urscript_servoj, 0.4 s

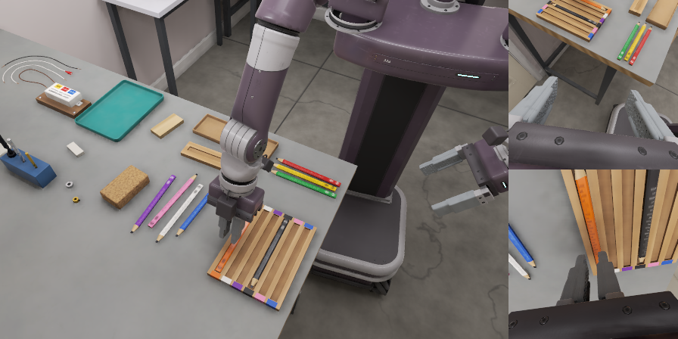R joints 16 48 33 68 6 15 -11, 553 -325 859, 27 -5 -96, 19 98 0, 16. L joints 2 18 54 101 97 46 4, 388 40 946, 20 -70 -68, -98 -20 -8, 94. Torso joints 771. Camera 899 -180 1522, -61 -17 -78, -29 96 1
servoj([0.2819, 0.8366, 0.5814, 1.1887, 0.1082, 0.2565, -0.1938]) # right
rq_move(212) # right
servoj([0.0296, 0.3080, 0.9412, 1.7607, 1.7011, 0.7983, 0.0633]) # left
rq_move(0) # left
set_torso([0.771])

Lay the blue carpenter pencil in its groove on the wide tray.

servoj([0.3422, 0.6666, 0.6965, 1.3582, 0.1900, 0.1585, -0.2935]) # right
servoj([0.0298, 0.3107, 0.9394, 1.7583, 1.6996, 0.7976, 0.0659]) # left
